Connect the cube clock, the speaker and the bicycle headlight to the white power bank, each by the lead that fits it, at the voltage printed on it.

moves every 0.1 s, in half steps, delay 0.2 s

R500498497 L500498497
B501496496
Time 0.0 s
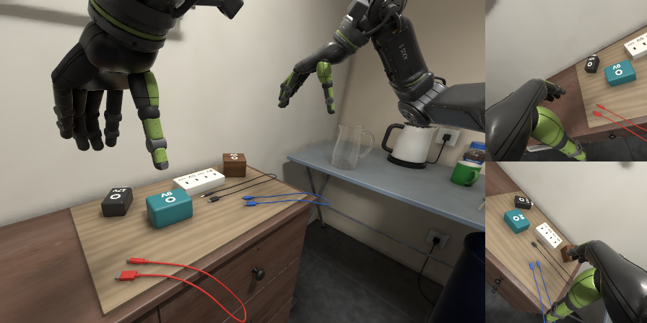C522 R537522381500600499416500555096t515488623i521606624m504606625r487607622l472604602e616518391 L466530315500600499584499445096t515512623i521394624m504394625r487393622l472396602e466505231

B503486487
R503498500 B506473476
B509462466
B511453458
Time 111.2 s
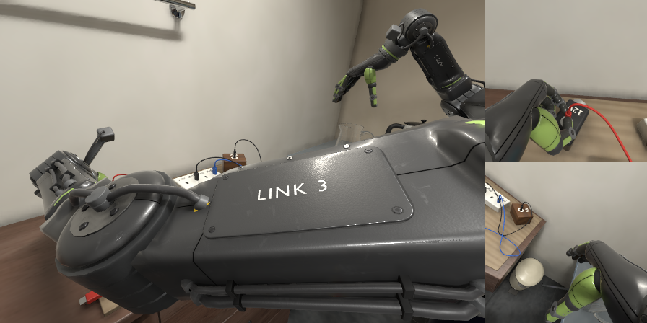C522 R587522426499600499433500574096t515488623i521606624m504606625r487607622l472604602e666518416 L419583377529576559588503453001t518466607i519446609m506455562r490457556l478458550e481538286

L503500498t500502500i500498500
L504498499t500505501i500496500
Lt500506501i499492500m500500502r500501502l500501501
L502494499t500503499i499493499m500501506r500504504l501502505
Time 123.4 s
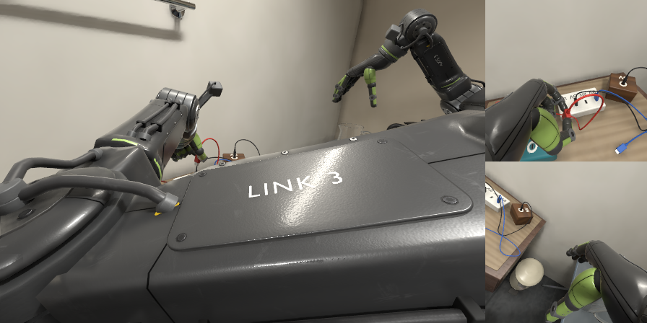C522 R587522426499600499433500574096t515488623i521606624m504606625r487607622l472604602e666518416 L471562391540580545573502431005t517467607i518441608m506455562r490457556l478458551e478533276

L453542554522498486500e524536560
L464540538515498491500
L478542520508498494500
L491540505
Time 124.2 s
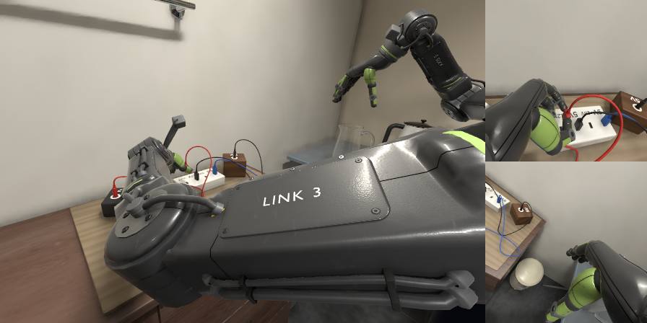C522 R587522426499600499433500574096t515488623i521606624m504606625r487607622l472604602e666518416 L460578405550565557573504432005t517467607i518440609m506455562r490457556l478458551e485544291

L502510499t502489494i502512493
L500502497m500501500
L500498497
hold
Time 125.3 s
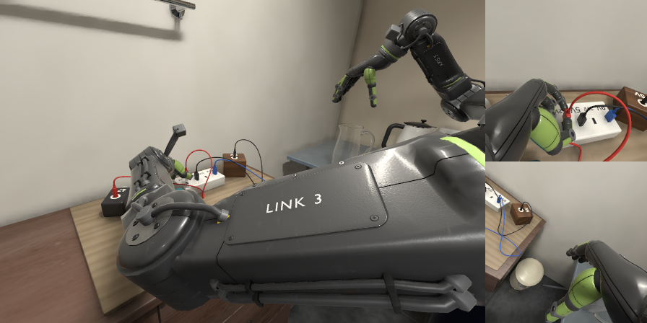C522 R587522426499600499433500574096t515488623i521606624m504606625r487607622l472604602e666518416 L460582405550565557573504432005t517467607i520440609m506455562r490457556l478458551e487547292

L500500497497498500500
L500502497
L500502497496498498500
L502504496496496498500
L503502498496496498500
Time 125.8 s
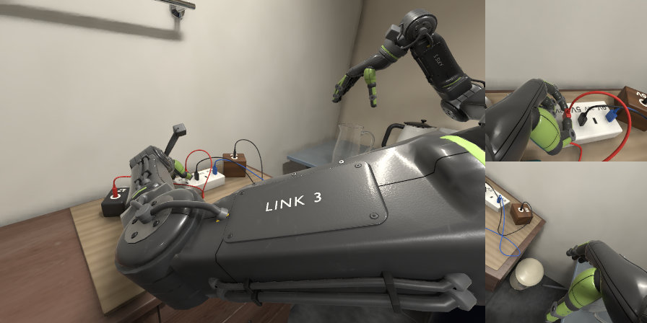C522 R587522426499600499433500574096t515488623i521606624m504606625r487607622l472604602e666518416 L460583405550566557574503432005t517467607i520440609m506455562r490457556l478458551e487546292

L502504499496496498500
L502504499496498498500
L500506497
L500508497
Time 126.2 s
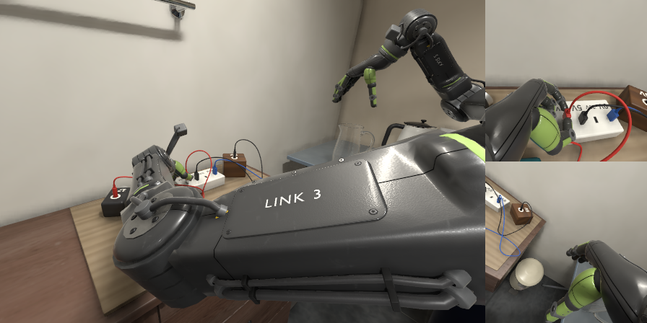C522 R587522426499600499433500574096t515488623i521606624m504606625r487607622l472604602e666518416 L460584405549567556575500434005t517467607i520440609m506455562r490457556l478458551e486545292

L500510497
L500514497t501488494i501514492
L502518496t502486492i502516490
L502522496t501483490i503518488
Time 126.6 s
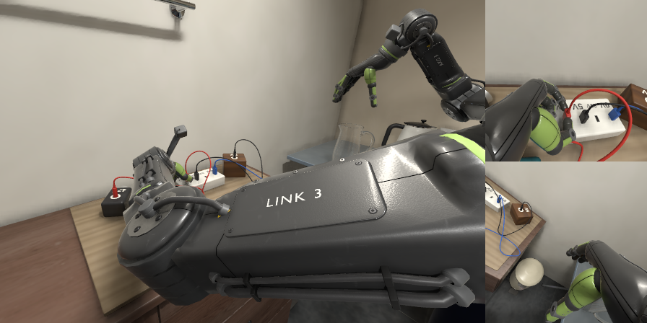C522 R587522426499600499433500574096t515488623i521606624m504606625r487607622l472604602e666518416 L460585405549567556576499435005t518467606i520440609m506455562r490457556l478458551e487546293

L502526496t501481489i504520487
Lt501478487i505522485
Lt501476485i505523483
hold
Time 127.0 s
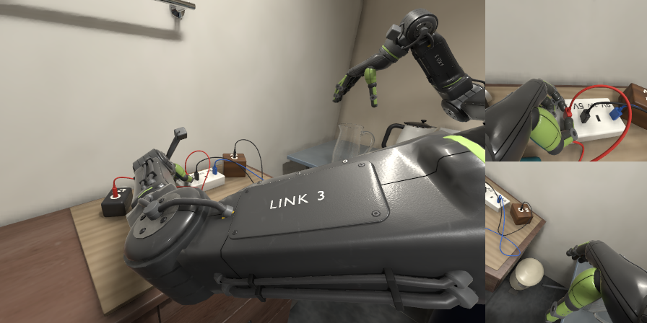C522 R587522426499600499433500574096t515488623i521606624m504606625r487607622l472604602e666518416 L460586405549567556576499435005t520468606i519440608m506455562r490457556l478458551e488547294

Lt500476485
hold
hold
L504518495
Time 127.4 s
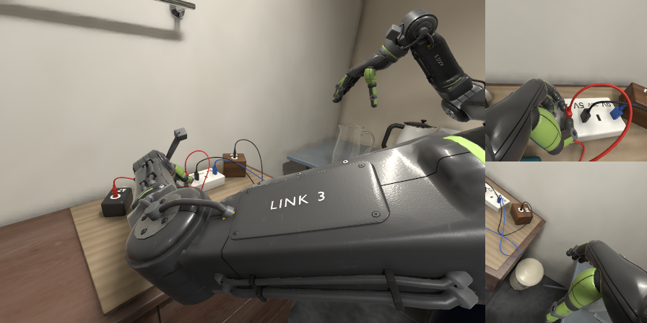C522 R587522426499600499433500574096t515488623i521606624m504606625r487607622l472604602e666518416 L460587405549567556576499435005t520468606i518440608m506455562r490457556l478458551e488547294

L505520496
L506522495
L506524495
L506526495
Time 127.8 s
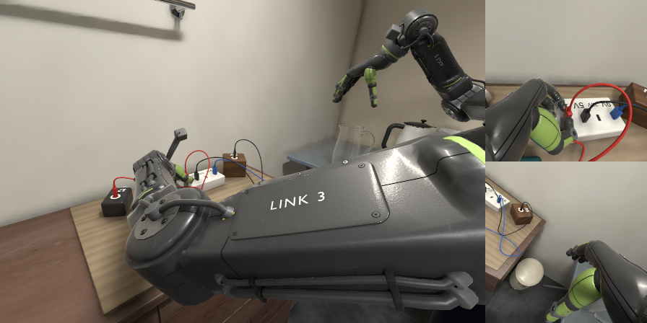C522 R587522426499600499433500574096t515488623i521606624m504606625r487607622l472604602e666518416 L460587405549566556576500435005t520468606i518440608m506455562r490457556l478458551e488547294

hold
hold
hold
L506520495
L506516495
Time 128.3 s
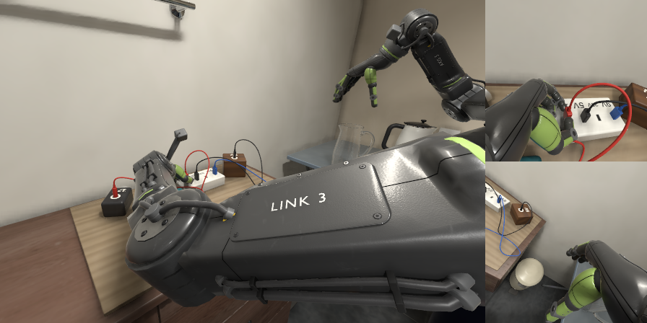C522 R587522426499600499433500574096t515488623i521606624m504606625r487607622l472604602e666518416 L460587405549566557576500435005t520468606i518440608m506455562r490457556l478458551e488547294

L505512496496506498500
L505510496497512500500
L505512496497514500500
L505514496499516498500
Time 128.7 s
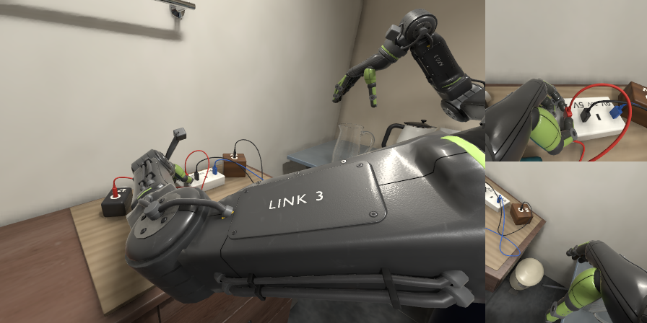C522 R587522426499600499433500574096t515488623i521606624m504606625r487607622l472604602e666518416 L460587405551567554574499432005t520468607i518440608m506455562r490457556l478458551e488547294

L508518497
L508522497
L506524495
L506526495
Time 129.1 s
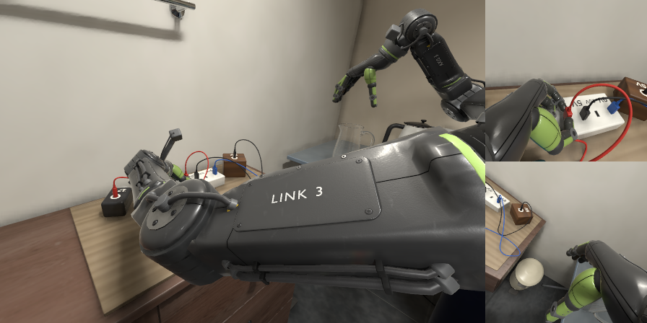C522 R587522426499600499433500574096t515488623i521606624m504606625r487607622l472604602e666518416 L460587405555566551568499427005t520468607i518440608m506455562r490457556l478458551e489546298

Lt501475484i505524483
L506526495
L506526495497502500500
L508522497
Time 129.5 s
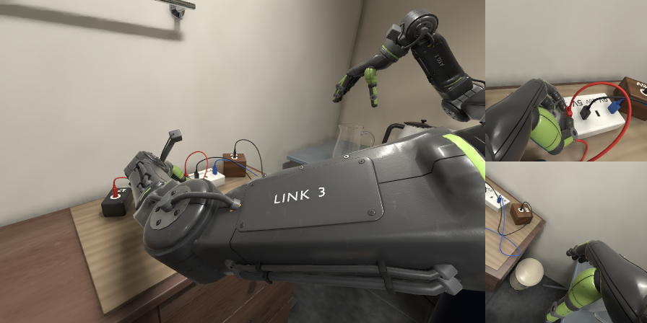C522 R587522426499600499433500574096t515488623i521606624m504606625r487607622l472604602e666518416 L460588405555566551568499427005t521468607i519440608m506455562r490457556l478458551e490547299

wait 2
L506516495t500477487i504522486m500500501r500500501
L505514496t499487493i502512493m500501505r500502503l501502502
L505510496t497499499i499499498m500502510r500501505l501501505
L503504498500500500500t497504500i499493500m500500508r500501505l501502505
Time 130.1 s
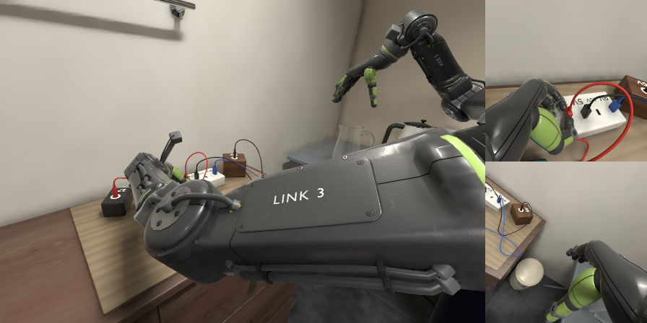C522 R587522426499600499433500574096t515488623i521606624m504606625r487607622l472604602e666518416 L460588405555566550568499427005t520468607i519440608m506455563r490457556l478458551e490547299

L500500497t496506500i497493500m500500506r500501504
L498494497i498494501m500500503r500500502l500500502
L499490496t499502500i499499500r500500502l500500502
Lr500500502
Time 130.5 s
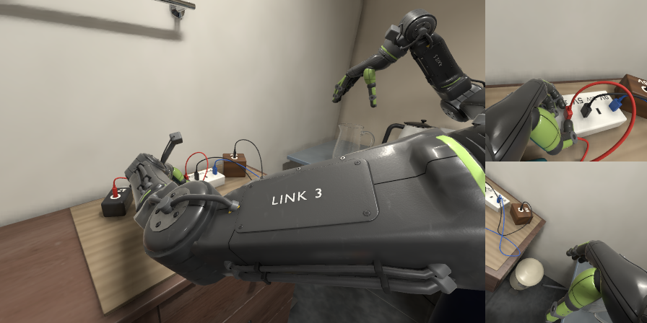C522 R587522427499600499433500574096t515488623i521606624m504606625r487607622l472604602e666518416 L460589405555567550568499426012t517472606i517434607m506456573r490459562l479460556e490547299

L498490494t501499500i500501500r500500502l500500502
L493486491r500500502
L485474484l500500501
L481464479r500501501l500501501e482482481
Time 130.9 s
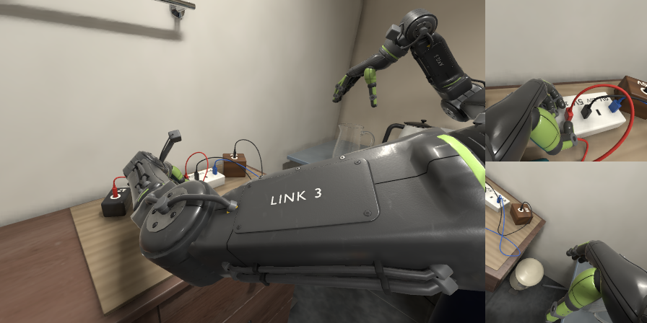C522 R587522426499600499433500574096t515488623i521606624m504606625r487607622l472604602e666518416 L459587404555567550568499426013t517473606i517434608m506457574r490459565l478460559e489546298

L482450481t500498499i500503499m500500499r500501500l501501500e480474478
L488440484t499500500i500501500m499500500
L494434489498500501500t500497499i500503499m500500499
L504436492496498505500t500500501i500500501m500500501
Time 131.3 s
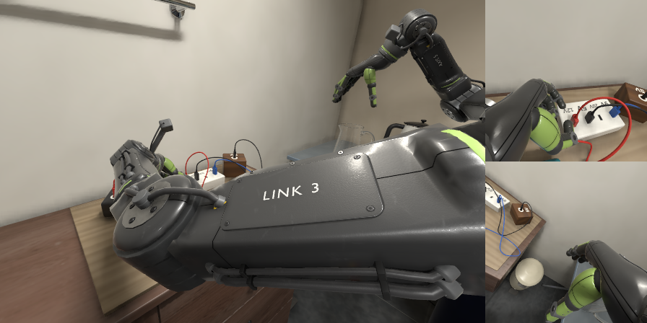C522 R587522426499600499433500574096t515488623i521606624m504606625r487607622l472604602e666518416 L456579401555567550568499427011t518472606i518435607m506457574r490460566l479461559e486543294

L510446490490498513500
L516462485483498518500
L521474481477496523500
L526482478472496526500
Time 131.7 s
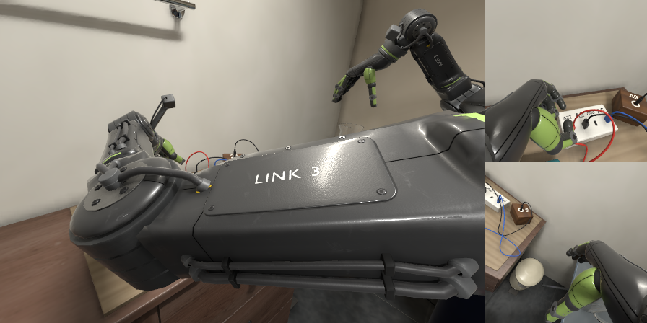C522 R587522426499600499433500574096t515488623i521606624m504606625r487607622l472604602e666518416 L456567399550573547569500428010t517471607i518435608m506457574r490460566l479461559e481537289

L526484478471494528500
L524486476471494528500
L526486478471496528500
L526486478471496528500e497464515
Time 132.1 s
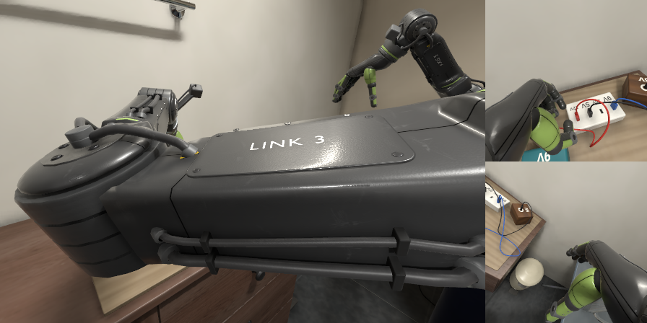C522 R587522426499600499433500574096t515488623i521606624m504606625r487607622l472604602e666518416 L461564394531589532572499431010t517471607i518435608m506457574r490460566l479461559e478528286

L526488478469496529500
L524488479468494527500
L525488480470494526500
L524488479470496526500
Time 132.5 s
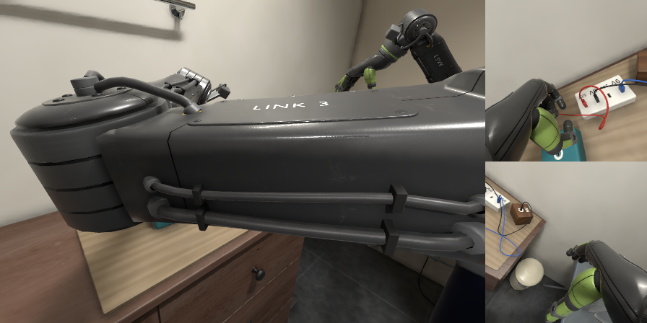C522 R587522426499600499433500574096t515488623i521606624m504606625r487607622l472604602e666518416 L465562388510599511575500433010t517471607i518435608m506457574r490460566l479461559e477521288

L524490479468496524500
L524490482472496522500
L516492485478496517500
L511496489486498511500
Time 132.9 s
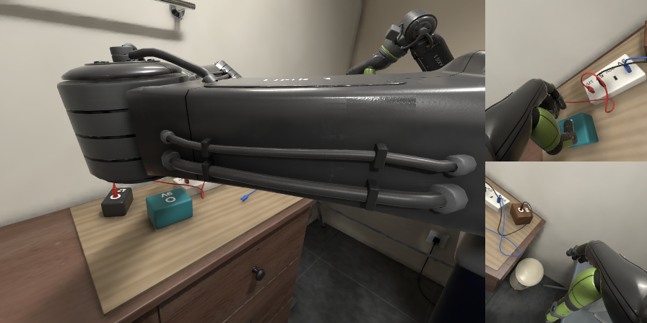C522 R587522426499600499433500574096t515488623i521606624m504606625r487607622l472604602e666518416 L470560383491599488577500436010t517471607i518435608m506457574r490460566l479461559e479516296

L505498494494500505500
L502498496498500501500
hold
hold
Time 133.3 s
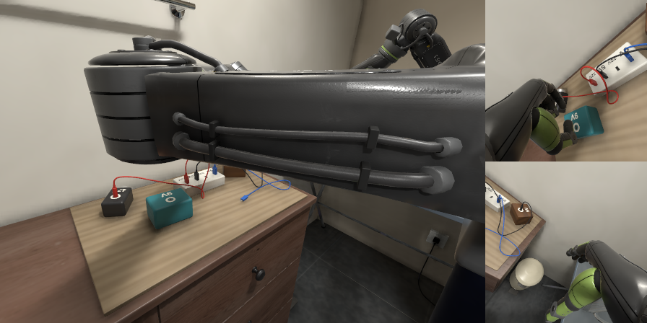C522 R587522426499600499433500574096t515488623i521606624m504606625r487607622l472604602e666518416 L471559381484596479578500438010t517471607i518435608m506457574r490460566l479461559e481514300

L500498497
hold
hold
L499500496
hold
L500500497
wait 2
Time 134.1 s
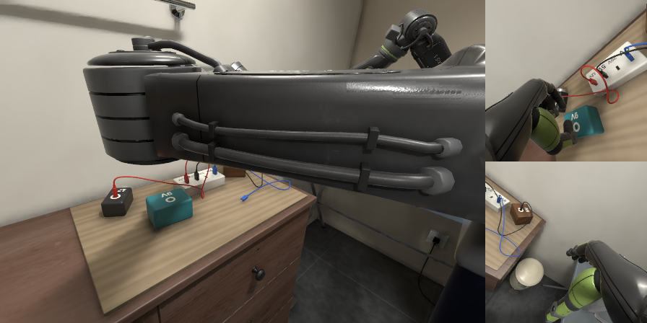C522 R587522426499600499433500574096t515488623i521606624m504606625r487607622l472604602e666518416 L471559381484597479578500438010t517471607i518435608m506457574r490460566l479461559e480514300

B499496500
B496486500
B492473501
B489461502
B487454501
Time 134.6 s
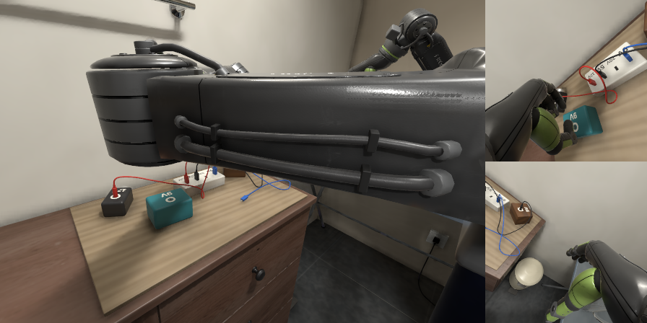C522 R588522427500600499433500574096t515488623i521606624m504606625r487607622l472604602e668518417 L473560382484597480578500438010t517471607i518435608m506457574r490460566l479461559e483514301

L507496502498500501500 B487454501
B489459501
B492469501
L489502493 B495483501
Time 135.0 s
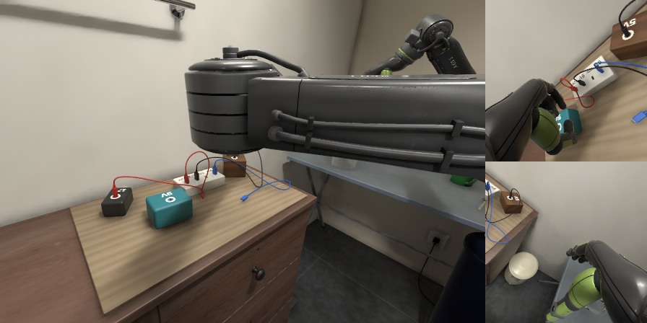C522 R607522436499600499433500574096t515488623i521606624m504606625r487607622l472604602e686518426 L492559391484596479578500438010t517471607i518435608m506457574r490460566l479461559e500514310

hold
hold
hold
hold
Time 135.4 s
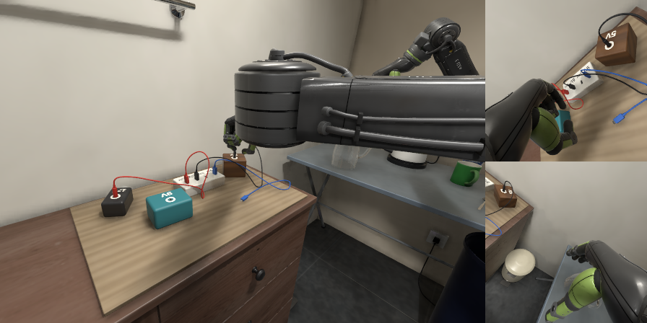C522 R614522441499600499432500574096t515488623i521606624m504606625r487607622l472604602e692518431 L499559394484596479579499438010t517471607i518435608m506457574r490460566l479461559e508514313

hold
hold
hold
hold
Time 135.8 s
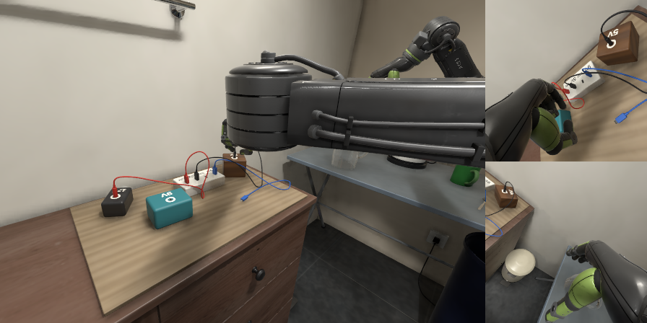C522 R614522440500600499432500574096t515488623i521606624m504606625r487607622l472604602e693518430 L498559394484596479579499438010t517471607i518435608m506457574r490460566l479461559e508514313

hold
hold
L504506499497500502500
L507514502492498506500
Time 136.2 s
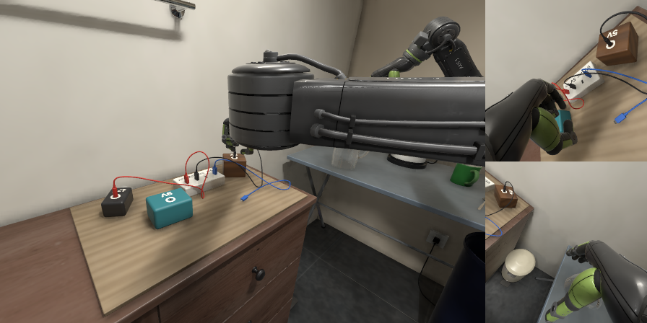C522 R614522440499600499432500574096t515488623i521606624m504606625r487607622l472604602e693518430 L498559394484596479579499438010t517471607i518435608m506457574r490460566l479461559e508514313

L508530504484498512500
L511542504479498516500
L512548506476496518500
L512550506475496520500
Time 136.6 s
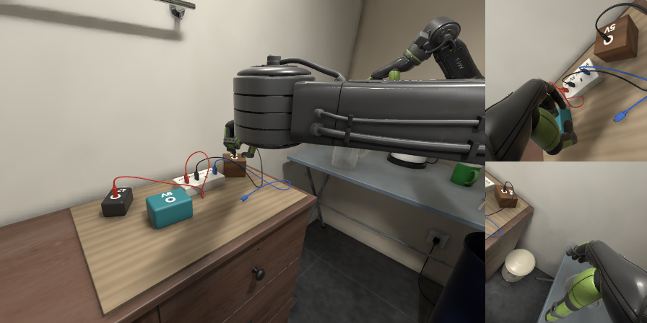C522 R614522440499600499432500574096t515488623i521606624m504606625r487607622l472604602e693518430 L499563395480594472579499439010t517471607i518435608m506457574r490460566l479461559e510515317

L514552505475496520500
L514552505475496520500
L512552506476496518500
L512552506475496517500
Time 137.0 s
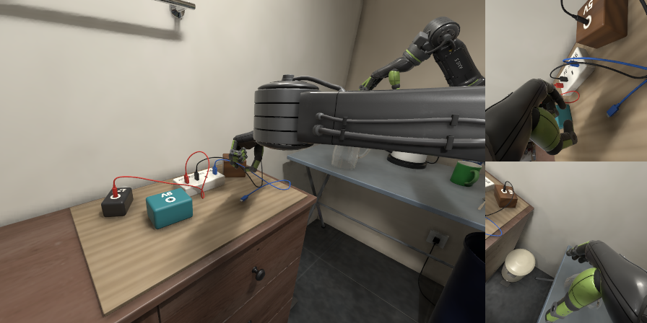C522 R614522440499600499432500574096t515488623i521606624m504606625r487607622l472604602e693518430 L502574396468583454581499441010t517471607i518435608m506457574r490460566l479461559e518520329

L511550504475498517500
L511544504478498517500
L510532503484498512500
L506522501489498509500
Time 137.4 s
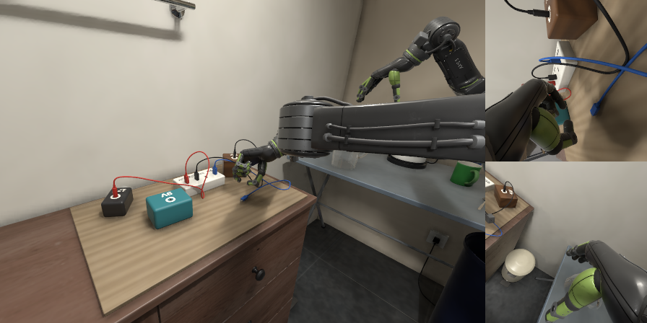C522 R614522440499600499432500574096t515488623i521606624m504606625r487607622l472604602e693518430 L504586397459567439583499444010t517471607i518435608m506457574r490460566l479461559e530527341

hold
hold
hold
L500498497
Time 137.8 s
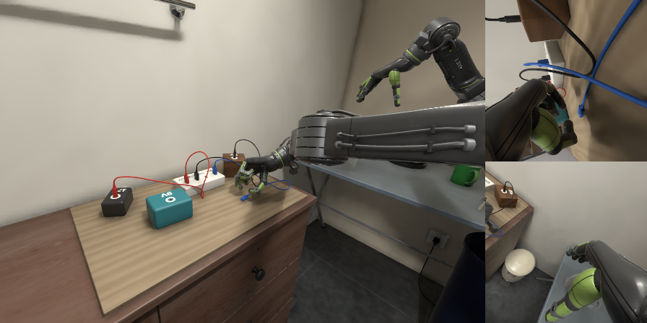C522 R614522440499600499432500574096t515488623i521606624m504606625r487607622l472604602e693518430 L505591397456558432584499445010t517471607i518435608m506457574r490460566l479461559e538532346

L500500497
L502506499
L502514499
L502518499e515522503
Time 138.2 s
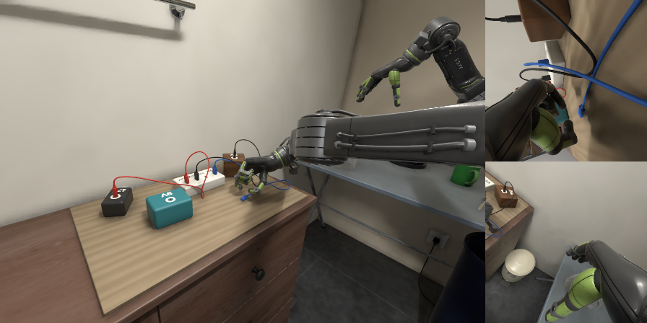C522 R614522440499600499432500574096t515488623i521606624m504606625r487607622l472604602e693518430 L505591397456559432584500445010t517471607i518435608m506457574r490460566l479461559e538532346

L500520497e516526501
L500518497e516520501
L500514497e514516505
L502510496e508514501
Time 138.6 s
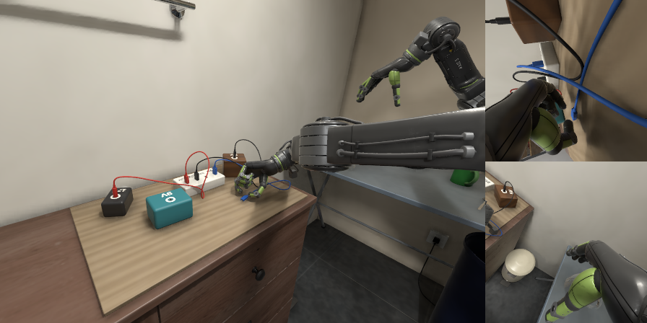C522 R614522440499600499432500574096t515488623i521606624m504606625r487607622l472604602e693518430 L505595398456559432584499445010t517471607i518435608m506457574r490460566l479461559e540536346

L500506497e508512501
hold
L499502496
Lt501500500
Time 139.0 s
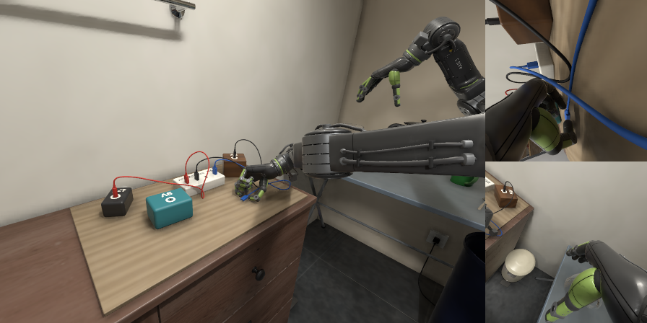C522 R614522440499600499432500574096t515488623i521606624m504606625r487607622l472604602e693518430 L505598398456559432584500445011t517471607i518435608m506457574r490460566l479461559e542539346

Lt501495500i501505500
hold
Li501506500
L502502496i500506500
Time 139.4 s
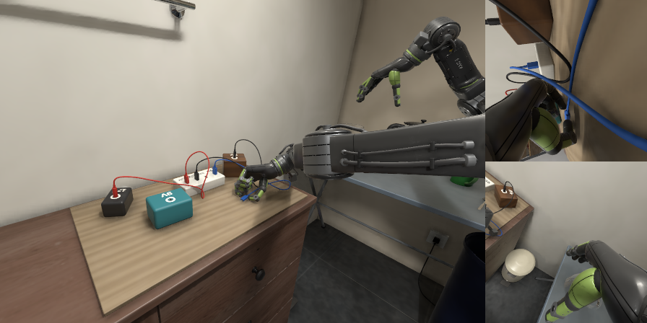C522 R614522440499600499432500574096t515488623i521606624m504606625r487607622l472604602e693518430 L505598398456559432584500445008t517469607i518437608m506457574r490460566l479461559e542539346

Lt500498500i500506500
Lt500502500i500503499
Lt501494496i502509495m500500499r500500499l500500499
Lt503484490i504517488m500500497r500500497l500500498
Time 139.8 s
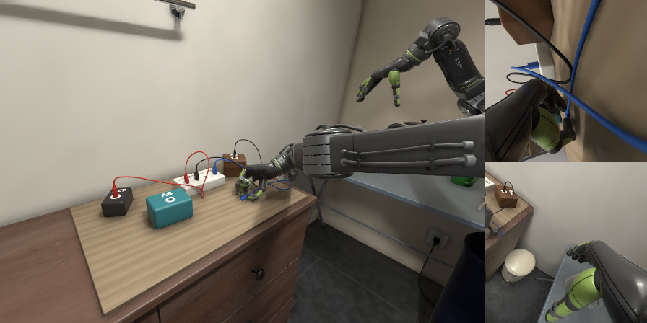C522 R614522440499600499432500574096t515488623i521606624m504606625r487607622l472604602e693518430 L505597398456559432584500445003t517467607i518441609m506457574r490460566l479461559e542539346

Lt503477485i505521484l500500497
Lt503478486m500500497r500500497
L502500496t503477486i505523484m500500497r500500497l501499497
L502494496t503477485m500500497r500500497
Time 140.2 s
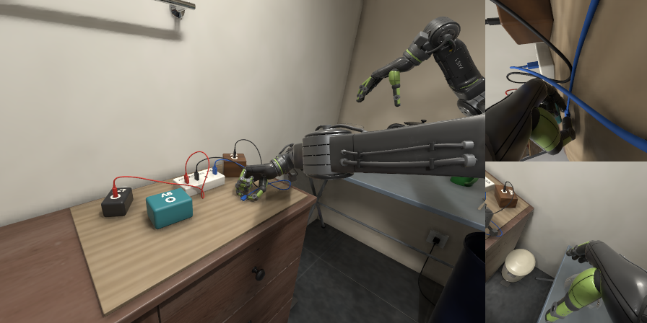C522 R614522440499600499432500574096t515488623i521606624m504606625r487607622l472604602e693518430 L505598398456559432584500445002t518466606i518442608m506457572r490460563l479461557e542539346

L501486494i505523483m500500497r500500497l501499498e495504496
L499474496t503479486i505522484m500500497r500499497l500500498e491500495
L500468497t502482489i504518487m500500497l500500498e490492497
L500468497t502487492i503515490m500500497r500499497l500500498
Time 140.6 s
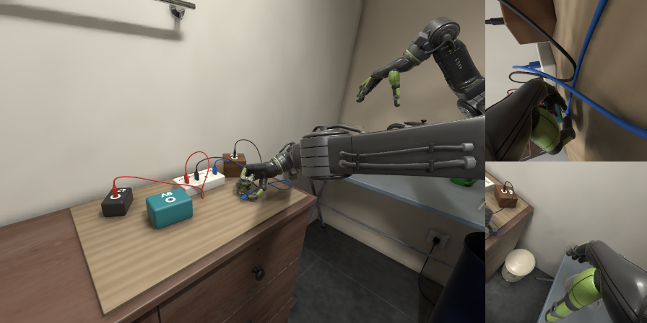C522 R614522440499600499432500574096t515488623i521606624m504606625r487607622l472604602e693518430 L505596397456559432584499445001t518465606i519442609m506457568r490460559l479460554e541539345

L499478496t501490494i503512493m500500497l500499498
L500488497r500499498
L500496497m500499498
R500498497
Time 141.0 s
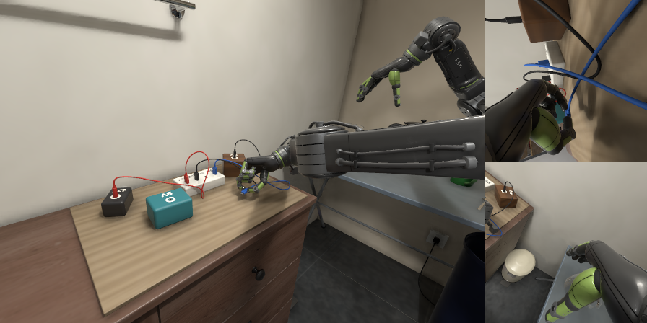C522 R614522440499600499432500574096t515488623i521606624m504606625r487607622l472604602e693518430 L505591397456559432584500445001t518466606i523443609m506456564r490459556l479459551e538537344

Lt502489494i495511492m500499499r499498500l500499500
L499496496
L497490490505500496500
L492480481509498493500
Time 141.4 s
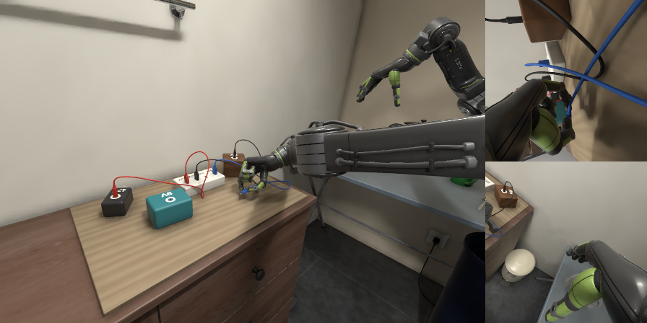C522 R614522440499600499432500574096t515488623i521606624m504606625r487607622l472604602e693518430 L505590397456559432584500445001t517466606i527444608m506455562r490457556l478458551e538537344

L484466467517498489500t504489493i494511492
L480456458525498483500
L475454451528498481500t505488493i497513491
L474456450528496478500t504485492m500500501
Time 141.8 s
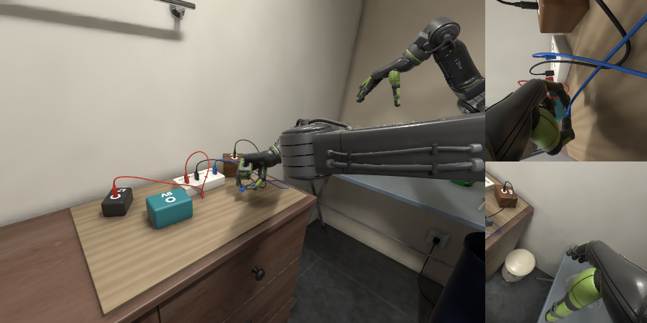C522 R614522440499600499432500574096t515488623i521606624m504606625r487607622l472604602e693518430 L503586393460568438584500446002t517466606i521443608m506455562r490457556l478458551e530535338

L474462450528496478500t503483489i504516489
L470466452528498478500t502480488i504518488
L469470456528498478500t503478486i505520486
L465470459528498478500t503476484i505522484e466488417
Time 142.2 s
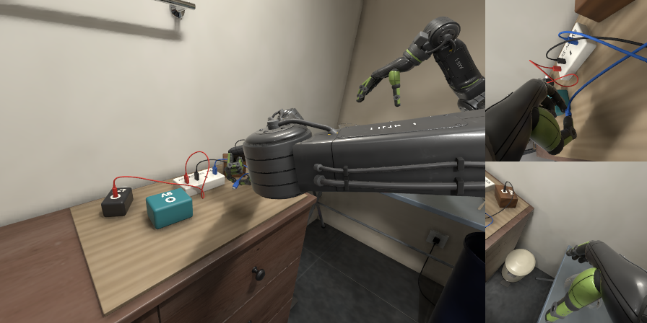C522 R614522440499600499432500574096t515488623i521606624m504606625r487607622l472604602e693518430 L498578383474585455585498447002t519466606i518443608m506455563r490457556l478458551e515533319

L462474461528498478500
L460476465528498478500t503480487i505519487m500499499
L457480467530498477500t502483490i503516490r500500499
L455482471530498477500t501488493i502512493l500500499
